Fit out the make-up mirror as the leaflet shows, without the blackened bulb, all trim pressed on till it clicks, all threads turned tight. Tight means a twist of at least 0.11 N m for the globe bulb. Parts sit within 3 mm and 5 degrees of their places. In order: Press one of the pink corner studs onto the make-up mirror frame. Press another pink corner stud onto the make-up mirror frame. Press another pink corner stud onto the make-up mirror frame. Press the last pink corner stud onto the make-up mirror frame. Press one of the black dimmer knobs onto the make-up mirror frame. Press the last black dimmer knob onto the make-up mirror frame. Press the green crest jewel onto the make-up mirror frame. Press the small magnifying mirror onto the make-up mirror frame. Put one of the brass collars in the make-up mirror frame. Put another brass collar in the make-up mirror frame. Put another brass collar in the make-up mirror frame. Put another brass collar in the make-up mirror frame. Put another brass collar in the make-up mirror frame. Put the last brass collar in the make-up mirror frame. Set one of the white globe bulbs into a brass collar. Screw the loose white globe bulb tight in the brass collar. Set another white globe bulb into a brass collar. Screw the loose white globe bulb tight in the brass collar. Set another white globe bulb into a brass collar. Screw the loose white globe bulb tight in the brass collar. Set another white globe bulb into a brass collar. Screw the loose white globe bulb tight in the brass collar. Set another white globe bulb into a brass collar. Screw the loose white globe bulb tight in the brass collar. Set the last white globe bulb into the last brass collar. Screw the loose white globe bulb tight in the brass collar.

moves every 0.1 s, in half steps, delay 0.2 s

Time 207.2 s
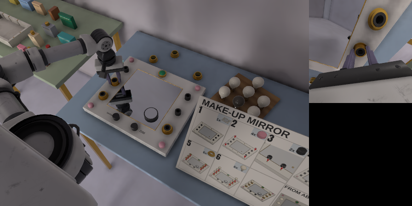C556 R445688404500600500401500485033e379610346

hold
hold
hold
hold
hold
R500500500500500500523
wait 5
R500498500
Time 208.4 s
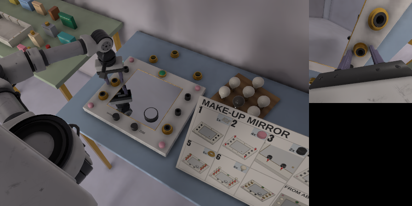C556 R445688404500600500401500485056e379610346

R500488500
R500474500
R500460500
R500456500
R500464500
R499478498
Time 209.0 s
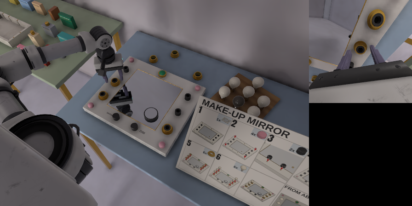C556 R445681404500600500401500485056e378606345

R500490500
hold
hold
hold
B504498500
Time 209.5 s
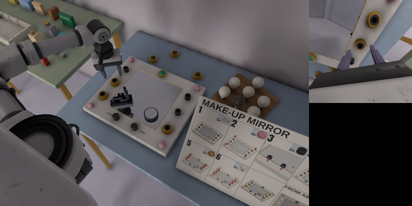C556 R445677404500600500401500485056e378604345

B514491500
B528482500
B538475500
B540474500
B534478500
B522486500
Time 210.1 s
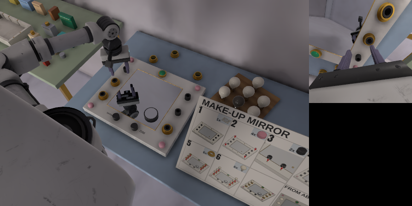C556 R455677409500600500401500485056e389604350

hold
hold
hold
hold
hold
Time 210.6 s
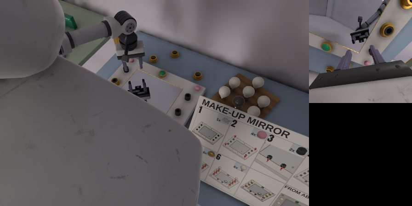C556 R466677414500600500401500485056e399604355

hold
hold
hold
hold
R506500510
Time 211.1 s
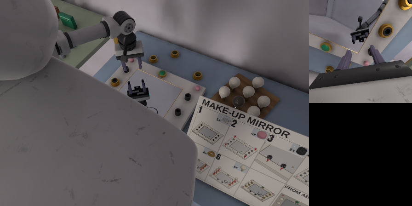C556 R466677414500600500401500485056e399604355

R517502523
R528506541500498500500
R538508557500494500500
R549512571500494500500
R555516581500494500500
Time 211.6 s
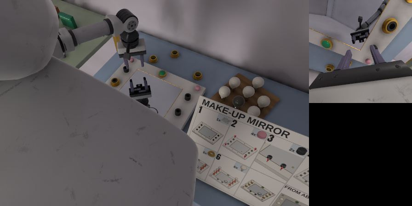C556 R470678420500600499401500484056e406605362

R555520581502494499500
R552524576502494499500
R542524559503494501500
R529522543
R517516527502498499500
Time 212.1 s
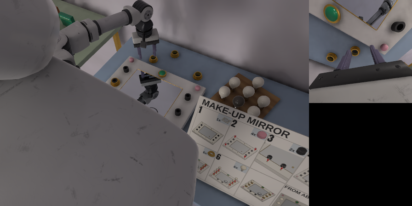C556 R484683440500600499402500478056e426610375

R511510517502498499500
hold
hold
R498500501
hold
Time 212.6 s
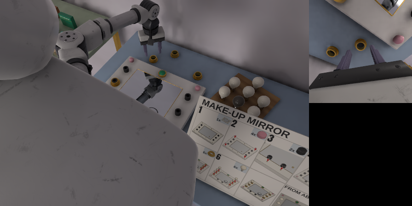C556 R487686445500600500403500477056e430612377

hold
hold
hold
R500514500
R499528498
R499538498
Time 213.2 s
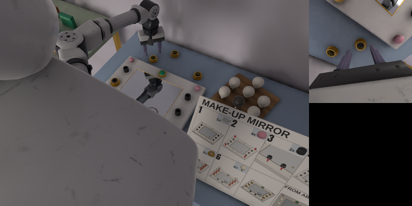C556 R487687445500600500403500477056e430613377

R500538500
R500530500
R500520500
R500510500
hold
